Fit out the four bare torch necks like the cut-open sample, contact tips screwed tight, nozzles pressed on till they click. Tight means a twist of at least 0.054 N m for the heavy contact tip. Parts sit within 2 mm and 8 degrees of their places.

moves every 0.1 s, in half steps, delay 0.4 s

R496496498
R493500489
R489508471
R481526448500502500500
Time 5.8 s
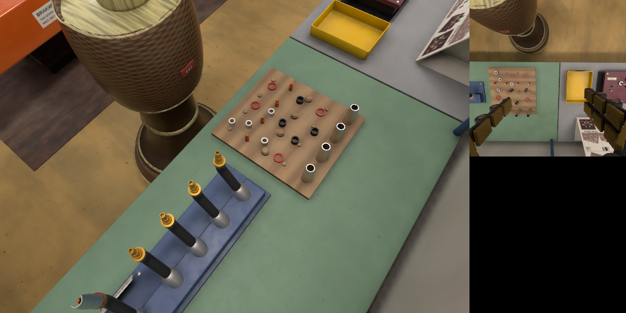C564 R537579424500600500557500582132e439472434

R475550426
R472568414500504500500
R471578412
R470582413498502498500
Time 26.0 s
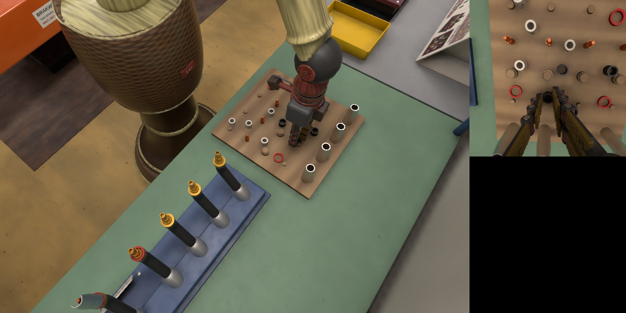C564 R531670348500600500554500584019e483515385

hold
R496476500500492498500
R496450498500484498500
R489418491500480500500
R478398484502480502500
R465390469502478502500
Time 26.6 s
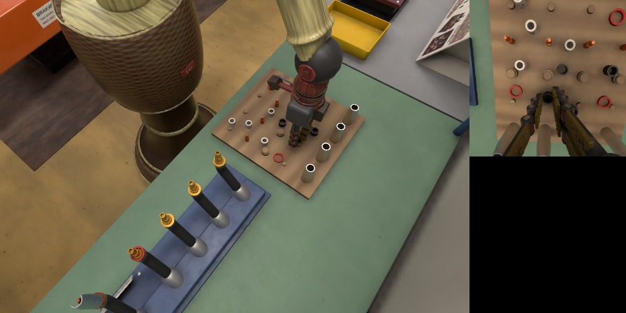C564 R531670348499600500554500584018e483515385

R452394456502476502500
R438406444500474502500
R427418435500474502500
R419430427500472502500
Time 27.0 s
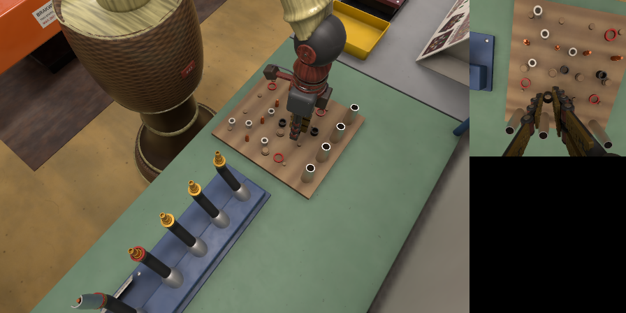C564 R529656346500600500542500591018e476506389

R416440424500472502500
R412448420500470502500
R410456418500470502500
R408464418498472502500
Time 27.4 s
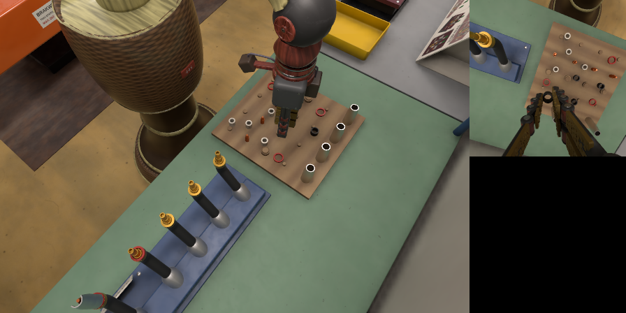C564 R518636335501600500525500597018e463495391

R408470418498472502500
R406476417498472500500
R406480417500472502500
R405484415498472502500
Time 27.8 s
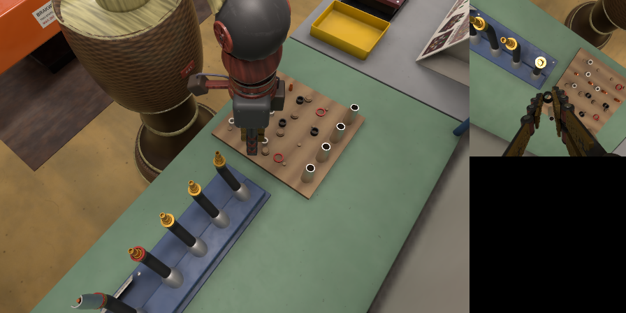C564 R500625318501600501503499600018e452491387

R406490417498474502500
R406496419498476500500
R406502419498478502500
R412510422498480502500
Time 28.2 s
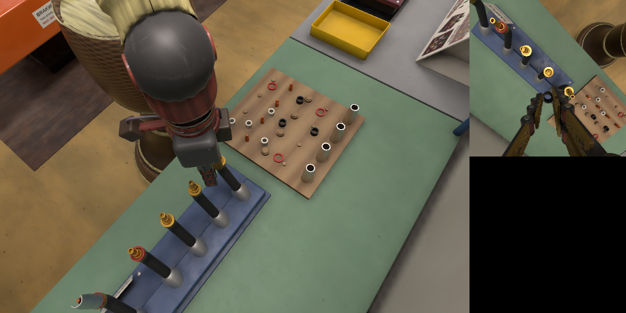C564 R480620301501600501483499599018e444492380

R421520431498484502500
R443526451498490500500
R467526473
R485514491
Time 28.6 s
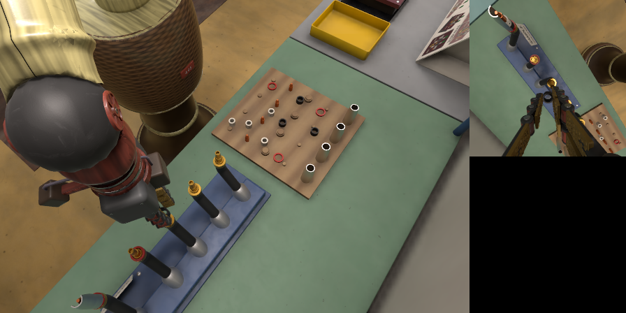C564 R458619280500600501463499593018e435499367

R496502500
hold
hold
hold
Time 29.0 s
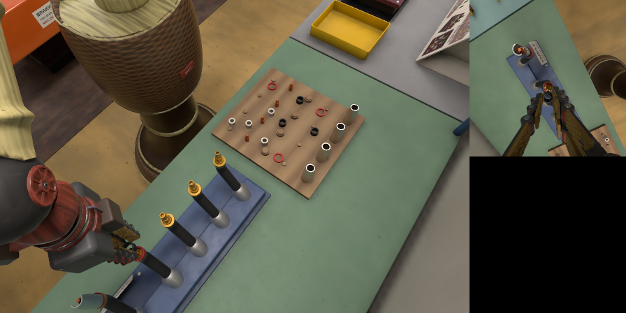C564 R448625271501600501458499591018e432504361

hold
R500496504
R503496506
hold
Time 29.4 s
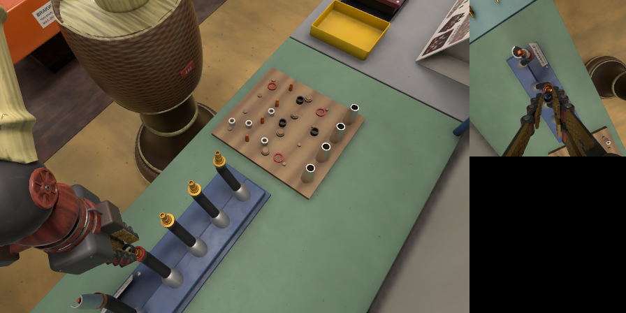C564 R448625271500600500458500591018e432504361

hold
hold
R496498502
R496504504
